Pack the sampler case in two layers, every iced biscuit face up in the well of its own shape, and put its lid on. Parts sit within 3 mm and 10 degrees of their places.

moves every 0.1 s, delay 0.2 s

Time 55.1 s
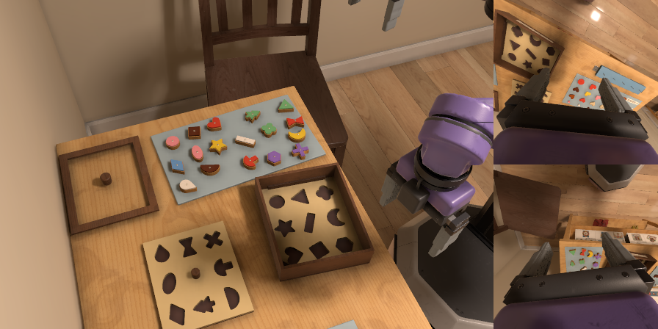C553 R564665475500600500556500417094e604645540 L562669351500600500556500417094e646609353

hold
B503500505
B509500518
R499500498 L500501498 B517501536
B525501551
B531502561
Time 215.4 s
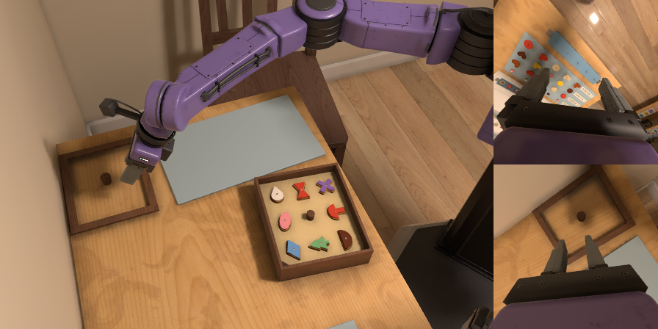C553 R438704402451587503506500600036e533650452 L579669298500600500581500441094e657609328

R475505508500500507500
R488503503
hold
hold
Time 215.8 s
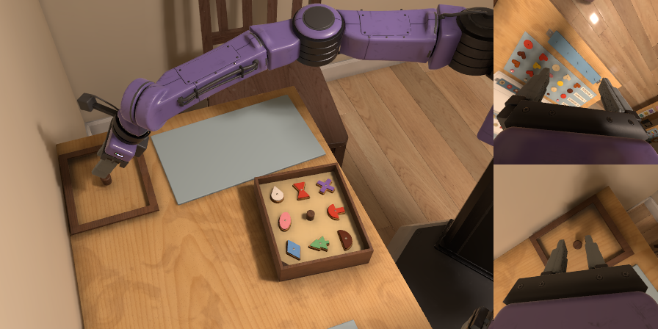C553 R425706407444583503506500600036e531652443 L579669298500600500581500441094e657609328

hold
R500500500
R500502500
R500510500
R500518499
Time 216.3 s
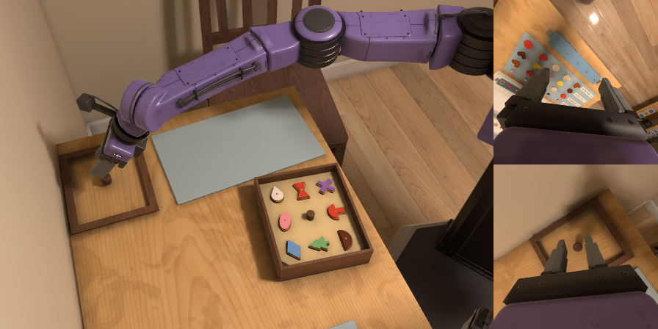C553 R425706407443582503505500600036e531653442 L579669298500600500581500441094e657609328

R500523500
R500522500
R501518500
R501512499
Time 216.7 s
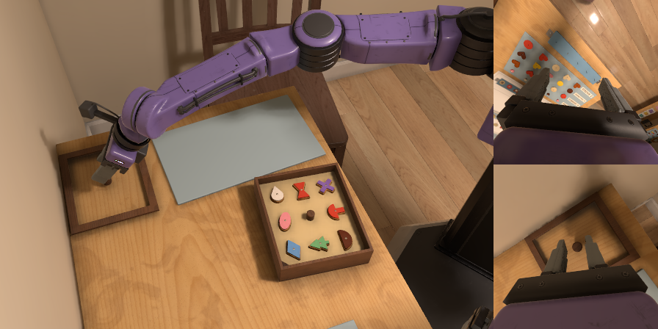C553 R424711407443582503505500600036e531655440 L579669298500600500581500441094e657609328

R500507500
R500503500
hold
hold
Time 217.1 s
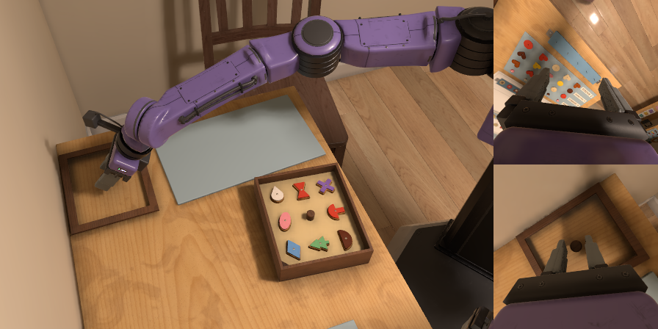C553 R425717407443582503505500600036e531657439 L579669298500600500581500441094e657609328

hold
R500500500500500500474
hold
hold
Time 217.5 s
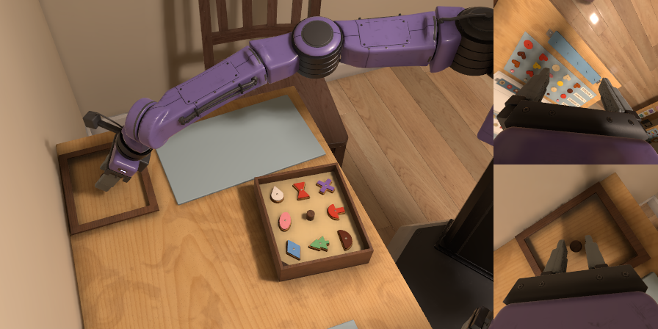C553 R425717407443582503505500600031e531657439 L579669298500600500581500441094e657609328

hold
R500499500
R500494500
R500487500
R501477500
R501470500e501492508
